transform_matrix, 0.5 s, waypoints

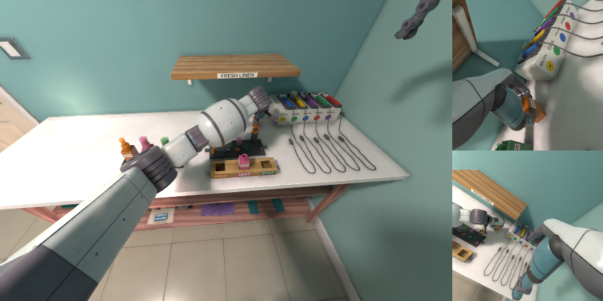R 556 -464 463, 0 0 -100, 100 0 0, 119, tips 21 -14 152, 30 130 154, 6 130 155. L 913 -247 54, 37 10 -92, -75 62 -24, 33, tips 22 -31 153, 33 -85 154, 9 -85 154. Base. Head -5 45. Camera 229 -8 513, 70 -7 -71, -10 -100 0
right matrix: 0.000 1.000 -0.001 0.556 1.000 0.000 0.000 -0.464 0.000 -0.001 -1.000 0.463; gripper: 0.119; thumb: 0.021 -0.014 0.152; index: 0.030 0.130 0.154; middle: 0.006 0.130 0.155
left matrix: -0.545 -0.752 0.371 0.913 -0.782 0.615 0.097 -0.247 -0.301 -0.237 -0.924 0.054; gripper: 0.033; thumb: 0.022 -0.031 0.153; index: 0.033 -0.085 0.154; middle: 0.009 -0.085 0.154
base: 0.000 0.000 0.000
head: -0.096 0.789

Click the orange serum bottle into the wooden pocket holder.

left matrix: -0.545 -0.752 0.371 0.881 -0.782 0.615 0.097 -0.218 -0.301 -0.237 -0.924 0.077; gripper: 0.018; thumb: 0.025 -0.065 0.142; index: 0.031 -0.068 0.149; middle: 0.008 -0.067 0.148
